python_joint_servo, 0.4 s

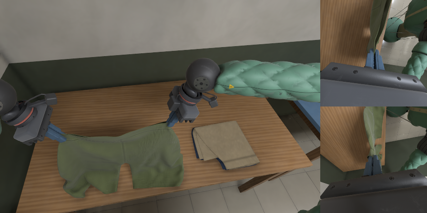R joints 156 28 -118 114 -22 64 148, 505 57 416, -5 34 -94, -100 -7 3, 2. L joints 102 72 -54 113 133 -115 -29, 505 409 414, -5 -35 -94, -100 1 5, 3. Torso joints 465. Base. Camera 205 163 913, 59 -13 -79, -17 -98 3
right.servo_j([2.731, 0.483, -2.061, 1.982, -0.392, 1.118, 2.590])
right.gripper.move(0.002)
left.servo_j([1.780, 1.261, -0.942, 1.974, 2.321, -2.009, -0.506])
left.gripper.move(0.003)
torso.move(0.465)
base.move(0.000, 0.000, 0.000)

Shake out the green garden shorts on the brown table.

right.servo_j([2.647, 0.434, -2.114, 1.938, -0.441, 1.121, 2.547])
right.gripper.move(0.000)
left.servo_j([1.727, 1.234, -1.015, 1.951, 2.208, -2.002, -0.586])
left.gripper.move(0.000)
torso.move(0.468)
